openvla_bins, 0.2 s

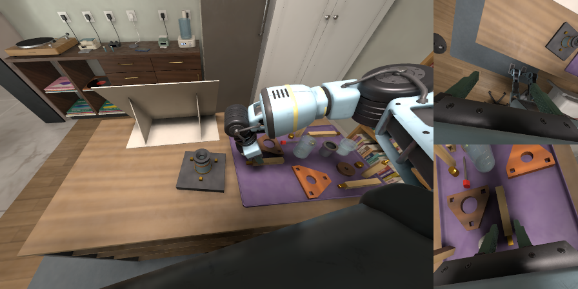R 158 44 548, 50 53 69, 9 76 -65, 34. L -343 43 121, 0 65 76, 97 -20 17, 110. Base. Camera 503, 0 -65 -76

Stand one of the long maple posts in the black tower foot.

127 137 139 128 128 128 79 128 128 128 128 128 128 255 128 128 128
